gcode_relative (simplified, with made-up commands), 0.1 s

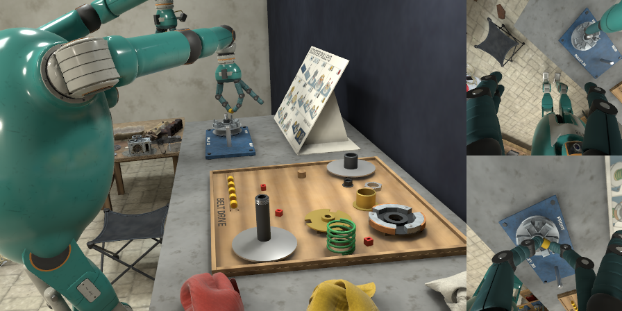R 609 -7 100, -1 -7 -100, 52 -85 5, 52, tips 0 -11 145, 12 103 129, -12 14 146. L 488 149 283, 0 0 -100, 0 -100 0, 126, tips 0 75 145, 12 -74 147, -12 -74 147. Base. Camera -317 -1100 441, 60 72 -34, 75 -66 -7

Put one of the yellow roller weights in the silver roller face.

T1 G91 G1 X-0.2 Y-0.2 Z-5.4 A0.0 B0.0 C0.0 S48.1
